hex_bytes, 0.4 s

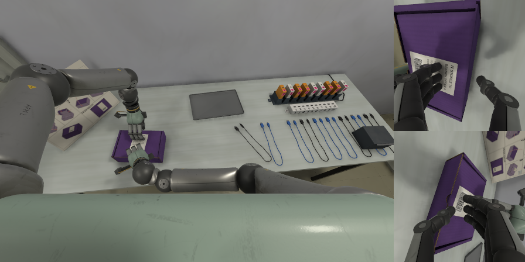R -283 687 269, -45 70 56, -33 -71 62, 15, tips 0 -17 145, 23 16 146, 0 15 147, -23 15 147. L -300 720 405, -1 95 -31, 2 31 95, 68, tips 0 44 145, 23 -42 146, 0 -42 146, -23 -42 146. Base. Head 0 60. Camera 802, 0 87 50, 100 0 0

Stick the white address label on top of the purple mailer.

8856DC74B81887D721EA68008178028008008008007F18038007EA8007D47F773A80C83B8AE815800800800800800800800800800800800800800800800800800
